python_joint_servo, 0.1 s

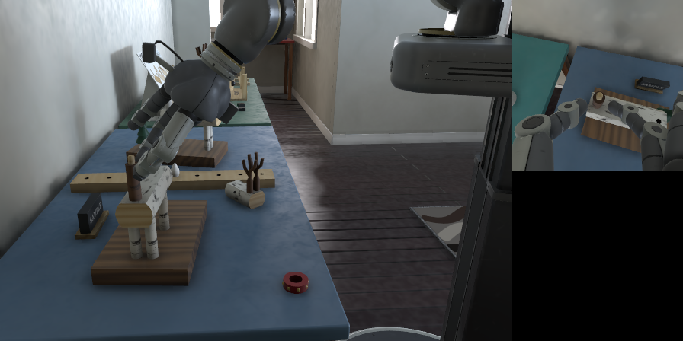R joints -3 47 48 126 64 -50 43, 513 378 214, 57 30 -77, 50 -87 3, 31, tips 0 -28 175, 30 119 162, 0 26 178, -30 124 157. Torso joints 902. Camera 164 927 438, 28 -89 -36, -96 -30 0
arm.servo_j([-0.046, 0.826, 0.835, 2.207, 1.115, -0.867, 0.759])
arm.gripper.move(0.031)
arm.move_thumb(0.000, -0.028, 0.175)
arm.move_index(0.030, 0.119, 0.162)
arm.move_middle(0.000, 0.026, 0.178)
arm.move_ring(-0.030, 0.124, 0.157)
torso.move(0.902)

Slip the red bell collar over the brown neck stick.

arm.servo_j([0.000, 0.791, 0.867, 2.279, 1.081, -0.825, 0.725])
arm.gripper.move(0.041)
arm.move_thumb(0.000, -0.036, 0.176)
arm.move_index(0.030, 0.124, 0.158)
arm.move_middle(0.000, 0.034, 0.178)
arm.move_ring(-0.030, 0.124, 0.158)
